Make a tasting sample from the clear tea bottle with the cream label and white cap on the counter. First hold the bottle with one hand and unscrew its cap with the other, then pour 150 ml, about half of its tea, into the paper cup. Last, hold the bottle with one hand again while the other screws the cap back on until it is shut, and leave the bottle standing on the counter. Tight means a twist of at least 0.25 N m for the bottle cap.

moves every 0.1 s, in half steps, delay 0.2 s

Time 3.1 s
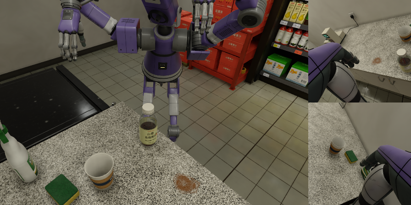C539 R431579421500600500496500400096t515488623i521606624m504606625r487607622e404556510 L537556427500600500504500600096t515512623i521394624m504394625r487393622e596554460

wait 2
Ri501500500r500489501
Ri502500500m501500500r500458494
Ri502500500m502500500r502437467
Rm502500500r503451448
Rr502480459
Rr501497480
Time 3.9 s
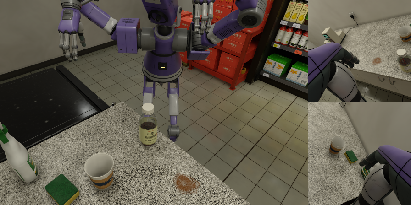C539 R431579421500600500496500400096t515488623i523605624m505606625r489549601e404556510 L537556427500600500504500600096t515512623i521394624m504394625r487393622e596554460

Rr500499493
Ri500498501r500500495
R506502497500500498500t500506501i500491501m500494500 L497518492499498508500
R515504494497500496500t500511501i500486501m500488500 L494548483494494519500
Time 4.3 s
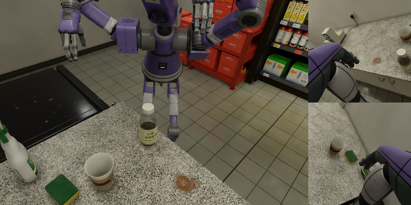C539 R431579421500600500496500400096t515488623i523605624m506606625r490539569e404556510 L537556427500600500504500600096t515512623i521394624m504394625r487393622e596554460

R525506491495500495500t500512501i501488500m500488500 L492576471492490529500
R529508488495500493500t500513500i501490500m500488500 L487594463491490540500
R532510486495500491500t500512500i500496500m500488500 L483604460490488546500
R534512485495500491500t500506500i500496500m500495500 L483606460488486548500e565588505
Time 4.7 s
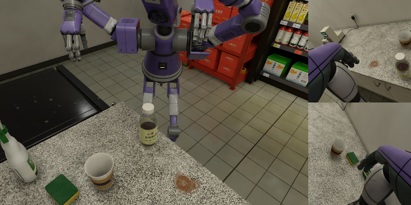C539 R435580419503600498496498400077t515500624i524590626m506594625r490540566e404555509 L534568422483598495498505600096t515512623i521394624m504394625r487393622e606566457

R536512485492500489500t500504500i500496500m500495500 L481606460487486552500e560590514
R540514485492500487500t500511500i500495500m500496500r500500499 L479606462487484554500e550594513
R540516485492500487500t500502500i500499500m500498500 L477606463487484554500e540594513
R538516485490500487500t500509499i499495499m500495499r500500499e499500496 L475602463485484554500e530592512
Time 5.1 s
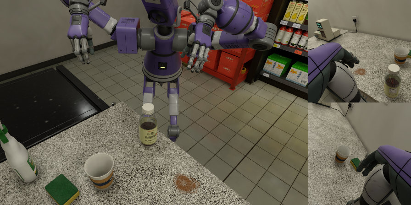C539 R443583416511599493496494400060t515509624i524584626m506585625r490540566e404555508 L529591413450585483485511598096t515512623i521394624m504394625r487393622e619586459

R536516485490500485500t500496500i500501500m500501500r500500501e497504494 L475594467485484554500
R534516485492500485500i500501500m500501500r500500501 L471592468487484556500
R530516486492500487500 L472580469487484554500
R527516488492500487500 L470578472485484556500
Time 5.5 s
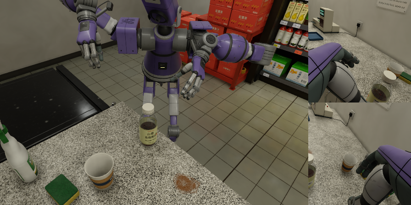C539 R452587412521597487495487401053t515514624i523582625m506582625r490540566e404555506 L522612405423556468469511594096t515512623i521394624m504394625r487393622e622607460

R523516489492500489500 L469568476485486554500
R521516489492500489500 L469558478486486548500e453634510
R519514491492500489500 L473550479489488540500e446628519
R515512494495500491500 L475544481494490529500e449606523
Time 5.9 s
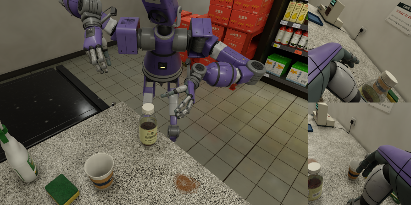C539 R458590409529594481494482402058t515511624i524583625m506583625r490540566e404556505 L515626399412518456456505590096t515512623i521394624m504394625r487393622e615633460

R512508496497500492500 L484526488496492517500e462564515
L493510495e483526506
hold
hold
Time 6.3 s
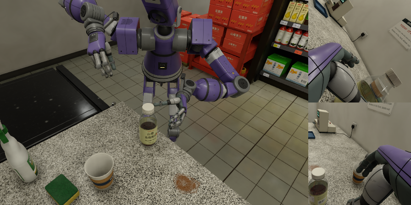C539 R462592408536591478492480402058t515511624i524583625m506583625r490540566e403557504 L510633396413500450450500587096t515512623i521394624m504394625r487393622e608648464

L480514485e472526500
L456530470e441552500
L442534461e423562500
L440530460e418556503
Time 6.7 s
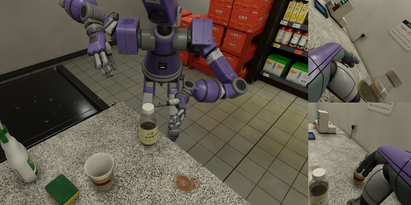C539 R462592408536591478492479402058t515511624i524583625m506583625r490540566e403557504 L507635393413500450450500587096t515512623i521394624m504394625r487393622e601654464

L445520465e420546505
L450512472e424538506
L461506481e440528506
L472502488e460514501
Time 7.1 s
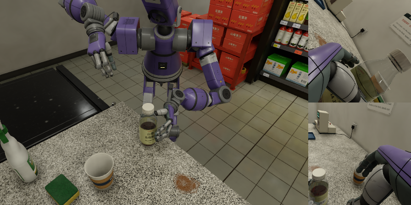C539 R462592408536591478492479402058t515511624i524583625m506583625r490540566e403557504 L494641385413500450450500587096t515512623i521394624m504394625r487393622e584665464

L485500492e479506497
hold
L498500500
hold
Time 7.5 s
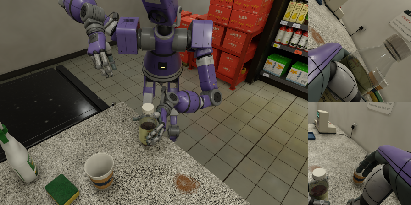C539 R461592408536591478492480402058t515511624i524583625m506583625r490540566e403557504 L489641383413500450450500587096t515512623i521394624m504394625r487393622e578667464

Lt501494501i500499499m500508500r500505500
Lt503485502m500517501r500514502
Lt504472503m499517501r498517503
Lt504463501m498512502r496517501
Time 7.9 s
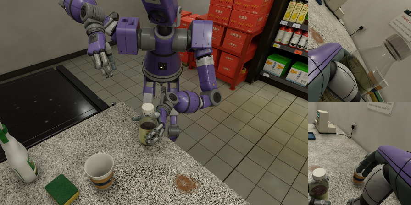C539 R461592408536591478492479402058t515511624i524583625m506583625r490540566e403557504 L489641383413500450450500587096t516508624i521395624m504399625r488397622e578667464

Lt504461495m500517498r498517500
Lt504459489i501497499m501517497r500517499
Lt503461486i501510503m501516496r501516498
Lt502463483i501518506m501515495r501516497
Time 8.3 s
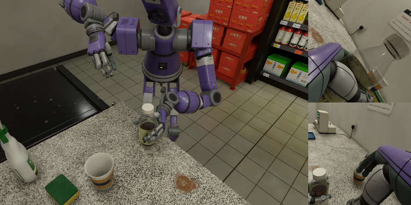C539 R461592408536591478492479402058t515511624i524583625m506583625r490540566e403557504 L489641383413500450450500587058t520478626i521391623m503421626r484419624e578667464

Lt500464482m501515495r502516497
Lt499464481m501515494r502516496
Lt498464481m501515494r502516496
Lt498464481m501515494
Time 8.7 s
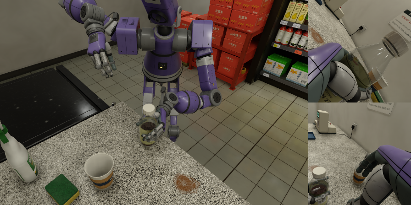C539 R461592408536591478492479402058t515511624i524583625m506583625r490540566e403557504 L489641383413500450450500587046t522472622i521396625m504428624r484425622e578667464

Li501510503m501515494r503515495
L500496500
R504506497498500498500 L498478502497500496500
R507512495495500495500 L497458504495500493500
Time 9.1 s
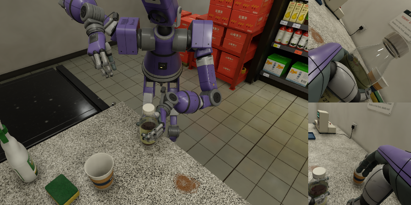C539 R461592408536591478492479402058t515511624i524583625m506583625r490540566e403557504 L489641383413500450450500587046t521474621i522396625m504431623r485429621e578667464

R510514497495500493500 L489458508490502483500
R512516496495500491500 L483466512483502476500e504476473
R511516494495500491500 L480478515480500470500e503478477
R509516495495500493500 L480486515480500470500e502482482
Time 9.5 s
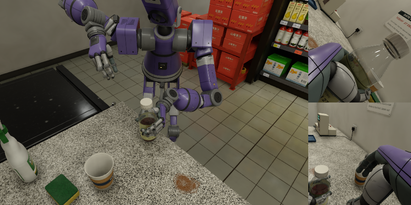C539 R463594407539589475491477403058t515511624i524583625m506583625r490540566e402558504 L487634384413505450451510587046t520474621i522396625m504431623r485429620e578663460

R508514497495500493500 L478492515478502471500e502484484
R508512497495500493500 L480498515478502471500e502486486
R508512497497500492500 L482498515480502470500e502488486
R506512497497500494500 L484500514482500474500e500488488
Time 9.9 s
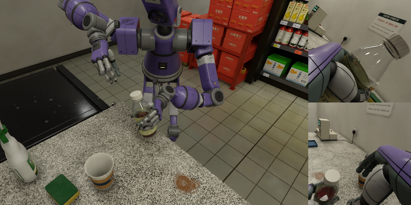C539 R466597406545585472490474404058t515511624i524583625m506583625r490540566e402559503 L483632387415515449456534583046t520474621i522396625m504431623r485429620e578659456

R504510497497500496500 L485498512485500478500
R504506499497500496500 L487500510489502481500
R504504499
L498498502497500496500
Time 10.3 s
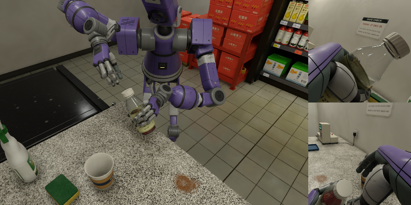C539 R467600405548583470489472405058t515511624i524583625m506583625r490540566e401560502 L479633390419524447464552578046t520474621i522396625m504431623r485429620e578657454

hold
hold
R507518495498500498500t500503500i500497500m500497500
R517536490497500496500t500504500i500498500m500498500r500500499
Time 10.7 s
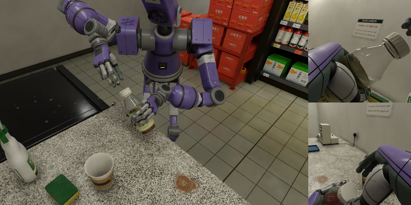C539 R467600405548582470489472405058t515511624i524583625m506583625r490540566e401560502 L479633390419525446466554577046t520474621i522396625m504431623r485429620e578657454

R520538487497500496500t501517498i500492500m500492499r500500498
R519534489497500496500t500501500i500499500m500499500r500500499
R515528492t501514498i499491499m500492499r500500499
R511520492t499494501i500501500m500501501r500500501
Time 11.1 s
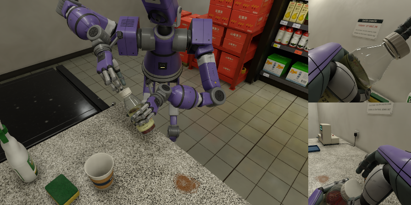C539 R471607402550581468488470405042t516521624i524578625m506578625r490540565e400564496 L479633390419525447466554577046t520474621i522396625m504431623r485429620e578657454

R507510495t499494500
Rt499492500 L500498502
Rt500497500
R500500502
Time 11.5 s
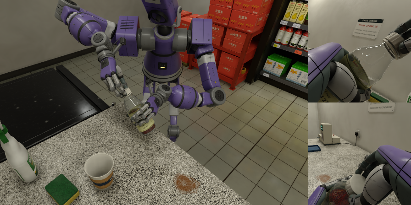C539 R473610401551580468488470405047t515516624i523578625m506578626r490540566e400565493 L479633390419525447466554577045t520474621i522396625m504431623r485429620e578657454

Rt500504500i500497500m500497500
R500500500500498500500t500506500i500495500m500494500
R500500500498496502500i500495500
R500500500496496503500t500504500i500495500m500494500
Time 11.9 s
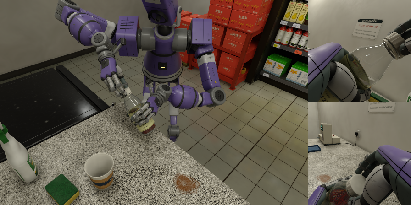C539 R473610401551580468488470405046t515516624i523577625m506577626r490540566e400566493 L479633390419525447466554577045t520474621i522396625m504431623r485429620e578657454

R500500500496496503500t500499500i500495500m500497500
R500500500498496502500i500495500m500500499
R500500502496494503500t501509499i500497499m500495498
R500500502492486503500t502526494i499491497m500488496r500500497
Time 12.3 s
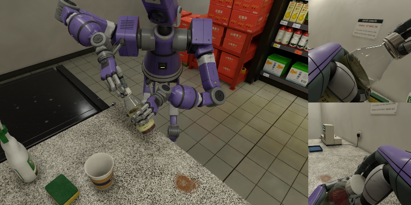C539 R473610401550580468491468406039t515518624i524571626m506572626r490540566e400566493 L479633390419525447466554577046t520474621i522396625m504431623r485429620e578657454

R500500500487478508500t503537488i498484495m500483494
R500500500476462515500t502534488i498483495r500500497
R500498500466446521500t501537487i498481495m500482493r500500497
R500498500457432526500t498538486i498479494m500482493
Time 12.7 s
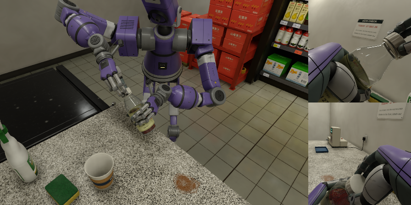C539 R473610401551580468506460408034t518521624i523571625m506570625r490540563e399567494 L479633390419525446466554577045t520474621i522396625m504431623r485429620e578657454

R502498502450420531500t493537485r500500497e525474472
R502498502448416533500t489537486m500485494r500501497
R500500502446414533500t488537485
R500500502448414531500i498480494m500483493r500501498
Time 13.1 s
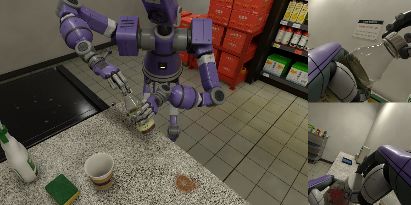C539 R473610401550580468558442443033t524522624i523571625m506568625r490540560e404562489 L479632390419524446465554576045t520474621i522396625m505431623r485429620e578658454

R500498502448414531500
R500498502448416533500t502537486i497482495m500480492r500501498
R502498500448416533500e540508436
R502498500448416533500t505537486r500501499e534518439
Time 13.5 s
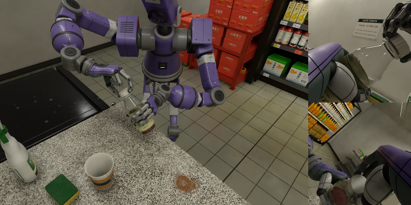C539 R473610401551580468586452515034t511522624i525570625m506571625r490542557e410563475 L479633390419525446466554577045t520474621i522396625m504432623r485429620e578657454

R502498500448416533500e531522445
R502498500448416533500e532518451
R502498500448418533500t506538486e531510462
R502498500446416533500
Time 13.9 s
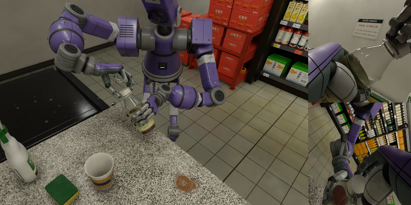C539 R473610401551580469563490577034t512522624i524570625m507571625r490543556e417567463 L479633390419525447466554577045t520474621i522396625m504432623r485429620e578657454

R502498500448418531500e533482488
R502498500446416533500t504534488i498483495m499482493
R500498500446416533500t504538485i498481494m499480492
R500498502446418533500
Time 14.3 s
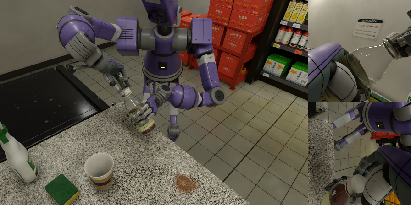C539 R473610401551580469503535594034t514521624i524571625m507571625r490543556e424564460 L479633390419525447466554577045t520474621i522396625m504432623r485429620e578657454

R500498502448422531500t504538485
R500498500459436526500e489486522
R500498500472456518500
R500500500485478508500
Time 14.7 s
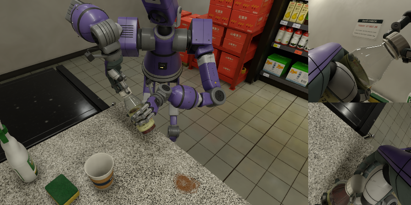C539 R473610401551580468443559557034t514522624i525570625m507571625r490543556e424559464 L479633390419525447466554577045t520474621i522396625m504432623r485429620e578657454

hold
hold
hold
R500498500502502500500t502520495i498490498m499490497
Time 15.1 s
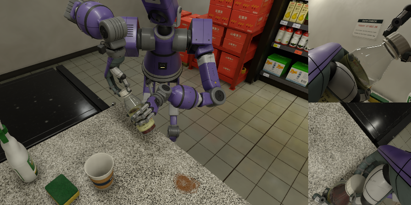C539 R473610401551580468432560542034t514522624i525570625m507571625r490543556e423558465 L479633390419525447466554577045t520474621i522396625m504432623r485429620e578657454

R500500500502504498500t501500500i500499500m500499500
R500500500504508497500t500499500i500501500m500501500
R500500500507514495500t500499500i500502500m500501500
R500500500520534487500t500499500i500502500m500502500
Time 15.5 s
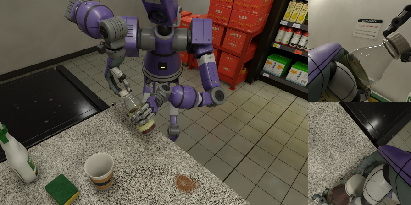C539 R473610401551580468433560545037t515519624i525571625m506571625r490543556e423558465 L479633390419525447466554577045t520474621i522396625m504432623r485429620e578657454

R500500500535556477500t500498500i500502500m500502500
R500500500546572470500t501495500i499506500m500506500r500499504
R500500500550580467500t501496500i499504500r500498506
R500500500552580467500t501498500m500502500r500498507e486534484
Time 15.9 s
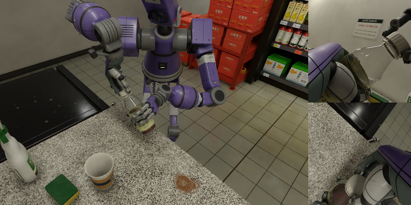C539 R473610401550580468460555574042t514517624i526574625m507575626r490543556e425561461 L479633390419525447466554577045t520474621i522396625m504432623r485429620e578657454

R500500500554582467500t500501500i499501500r500499505
R500502500554584467500r500500504
R500500502552584467500
R498500502552584467500
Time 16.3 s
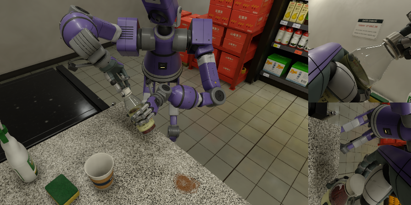C539 R473610401551580469525521594048t515515624i524578625m507578626r490540564e420567460 L479633390419525447466554577045t520474621i522396625m504432623r485429620e578657454

R498500502550582467500
R500500502552582467500e440526552
R500498502552582467500
R500500502552582467500
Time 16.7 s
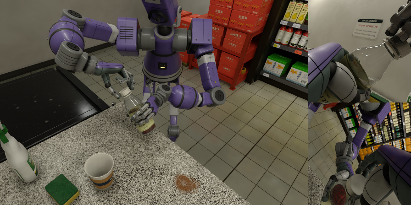C539 R473610401550580468577475559047t515516624i524578625m507578626r490541566e408572469 L479633390419525447466554577045t520474621i522396625m504432623r485429620e578657454

R500500502550582467500
R500500502550584467500
R502500502552584467500
R502500502552584467500
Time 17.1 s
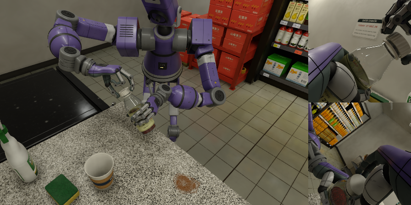C539 R472610401551580469582444490047t515516624i524578625m507578626r490541566e398575484 L479633390419525447466554577045t520474621i522396625m504432623r485429620e578657454

R502498502552582469500
R502498502552582469500
R500500502550582469500
R498500500543570474500
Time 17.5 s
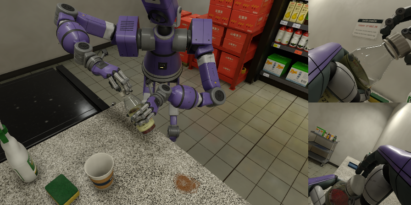C539 R473610401551580469539446425047t515516624i524578625m507578626r490541566e400564494 L479633390419525447466554577045t520474621i522396625m504432623r485429620e578657454

R498500500534556481500
R500500500519532489500
hold
hold
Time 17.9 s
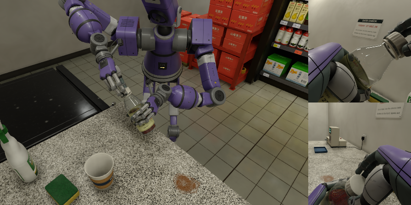C539 R472610401551580468489469405047t515516624i524578625m507578626r490541566e410551496 L479633390419525447466554577045t520474621i522396625m504432623r485429620e578657454

R502500500500496502500t500503500i500497500m500497500
R504500499500494502500t500505500i500495500m500494500
R502500500498494502500t500505500i500495500
Rt500504500i500495500m500494500
